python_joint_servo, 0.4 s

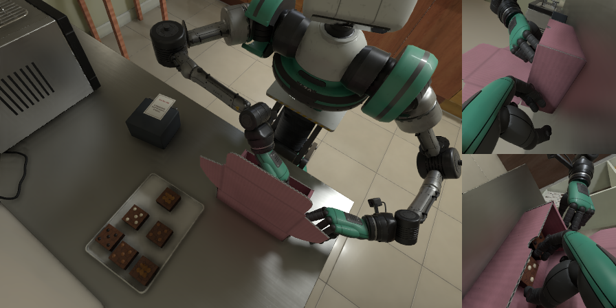R joints 95 35 -89 120 69 -51 -10, 427 68 942, 40 2 -92, -5 100 0, 52, tips 15 13 124, 24 80 125, 6 81 126, -10 40 66, -21 39 59. L joints -8 50 16 122 107 -51 -88, 460 223 935, 63 -33 -70, -4 89 -46, 30, tips 15 -24 124, 24 -69 125, 6 -69 125, -10 -40 66, -22 -39 60. Torso joints 225. Base. Camera 731 106 1586, -45 -24 -86, -58 81 8
right.servo_j([1.658, 0.608, -1.557, 2.087, 1.211, -0.882, -0.168])
right.gripper.move(0.052)
right.move_thumb(0.015, 0.013, 0.124)
right.move_index(0.024, 0.080, 0.125)
right.move_middle(0.006, 0.081, 0.126)
right.move_ring(-0.010, 0.040, 0.066)
right.move_little(-0.021, 0.039, 0.059)
left.servo_j([-0.133, 0.880, 0.271, 2.137, 1.876, -0.893, -1.530])
left.gripper.move(0.030)
left.move_thumb(0.015, -0.024, 0.124)
left.move_index(0.024, -0.069, 0.125)
left.move_middle(0.006, -0.069, 0.125)
left.move_ring(-0.010, -0.040, 0.066)
left.move_little(-0.022, -0.039, 0.060)
torso.move(0.225)
base.move(0.000, 0.000, 0.000)

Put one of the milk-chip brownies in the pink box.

right.servo_j([1.744, 0.719, -1.451, 2.130, 1.422, -0.960, -0.274])
right.gripper.move(0.053)
right.move_index(0.024, 0.081, 0.125)
right.move_middle(0.006, 0.081, 0.125)
right.move_ring(-0.010, 0.041, 0.066)
left.servo_j([-0.132, 0.882, 0.271, 2.139, 1.874, -0.892, -1.526])
left.move_little(-0.021, -0.039, 0.060)
